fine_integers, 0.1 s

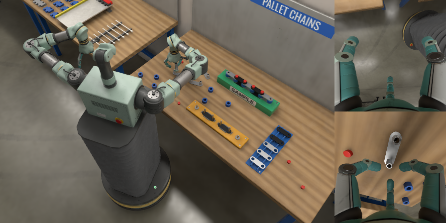R 556 -131 873, -1 -1 -100, -91 42 1, 44, tips 0 -30 133, 26 15 132, -26 15 133. L 332 362 1008, 0 0 -100, 0 -100 0, 142, tips 0 82 147, 71 -41 147, -71 -41 147. Base. Camera -677 -608 2294, 51 23 -83, 36 -93 -4
55598,-13076,87338,16802,-26362,-42,4414,0,-3022,13272,2597,1506,13249,-2595,1498,13262,33171,36212,100841,31400,4,-34,14210,0,8201,14657,7109,-4104,14653,-7108,-4104,14653,0,0,0

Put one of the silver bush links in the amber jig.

55764,-12827,86943,16824,-26412,-14,4471,0,-3032,13269,2617,1527,13261,-2632,1500,13255,33158,36171,100862,31405,3,-33,14210,0,8202,14656,7110,-4105,14652,-7109,-4105,14653,-4,-3,-4
